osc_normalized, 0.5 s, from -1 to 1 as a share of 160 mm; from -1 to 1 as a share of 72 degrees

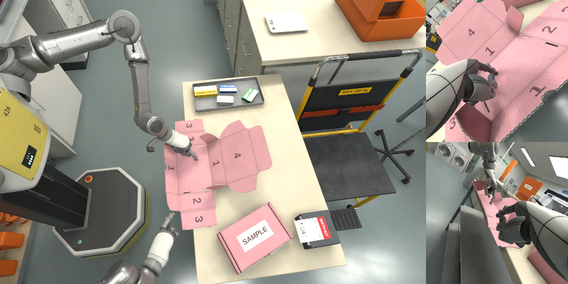R 529 -291 803, 20 35 -91, 44 80 41, 0, tips 27 85 102, 31 119 131, 6 43 70, -10 40 64. L 588 42 777, -8 1 -100, -98 20 8, 0, tips 27 -86 102, 31 -119 131, 6 -44 71, -11 -41 63. Base. Camera 671 -430 1728, 6 48 -88, 99 -12 0

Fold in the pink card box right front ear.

[0.034, 0.216, -0.188, -0.010, 0.008, 0.061, 1.00, 0.000, 0.000, 0.000, 0.000, 0.000, 0.000, 0.000, 0.000, 0.000, 0.000, 0.000, 0.000, 0.000, 0.000, 0.000, 0.000, 0.000, 0.000, 1.00, 0.000, 0.000, 0.000, 0.000, 0.007, -0.001, 0.000, 0.000, 0.000, 0.000, 0.000, 0.000, 0.000, 0.000, 0.000]
